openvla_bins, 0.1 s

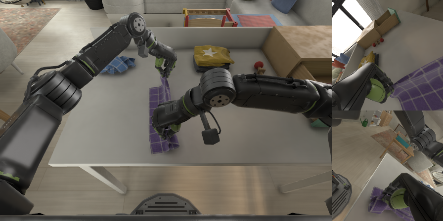R -1 74 479, -1 58 81, -100 -4 2, 0, tips 16 39 125, 22 52 126, 4 47 125, -13 47 122, -27 49 109. L 2 -151 640, 0 58 81, -98 15 -12, 0, tips 17 -34 123, 22 -48 125, 4 -44 124, -12 -47 122, -27 -49 110. Base. Head 0 54. Camera 1376, 0 -59 -81

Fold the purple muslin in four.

133 131 133 128 128 128 0 128 128 128 128 128 128 128 128 128 128 128 128 128 128 128 134 131 133 128 128 128 0 128 128 128 128 128 128 128 128 128 128 128 128 128 128 128 128 128 128 128 128
